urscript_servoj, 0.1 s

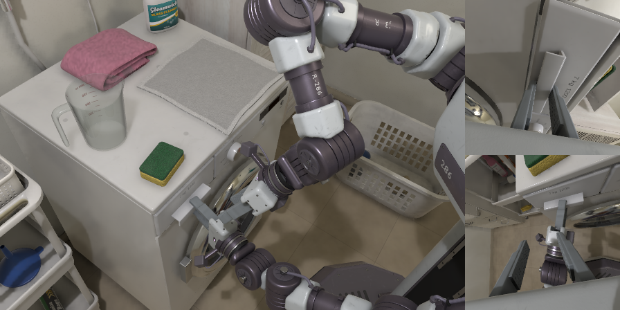R joints 110 6 -130 132 -75 -35 75, 493 -134 137, 58 -13 -80, -55 -79 -27, 52. L joints 26 -7 -50 52 -9 18 -78, 561 -243 14, 54 -84 0, 0 0 100, 24. Torso joints 674. Camera 596 305 860, -14 -62 -77, -99 16 5
servoj([1.9276, 0.1128, -2.2733, 2.2971, -1.3030, -0.6081, 1.3016]) # right
rq_move(128) # right
servoj([0.4451, -0.1174, -0.8660, 0.9114, -0.1636, 0.3208, -1.3595]) # left
rq_move(197) # left
set_torso([0.674])

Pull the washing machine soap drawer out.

servoj([1.9290, 0.1084, -2.2731, 2.3001, -1.3059, -0.6069, 1.3091]) # right
servoj([0.4141, -0.0842, -0.8657, 0.9822, -0.1649, 0.2965, -1.3599]) # left
rq_move(253) # left
